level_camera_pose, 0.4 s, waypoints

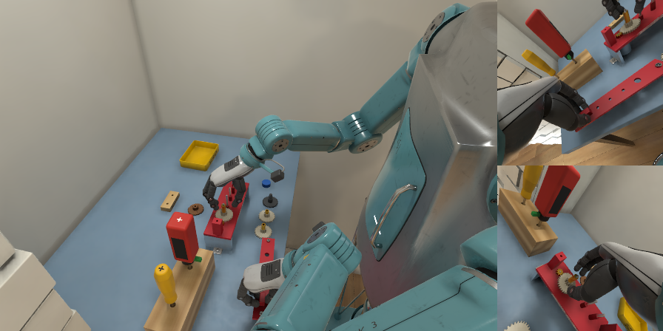R -59 553 521, -7 100 -5, -99 -7 -9, 32, tips 15 24 124, 23 71 125, 6 71 125. L 27 593 294, 0 100 0, 100 0 -7, 7, tips 15 -36 124, 24 -57 125, 5 -59 124. Base. Camera 657, 0 63 77, 100 0 0
R485638380493600495401493491032t500500500i500500500m500500500 L507648323500600500600500493007t500500500i500500500m500500500 B500500500

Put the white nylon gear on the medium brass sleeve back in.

R495629379496600497401496491032i500501500 L507648323500600500600500493000t503487496i498509496m500504499
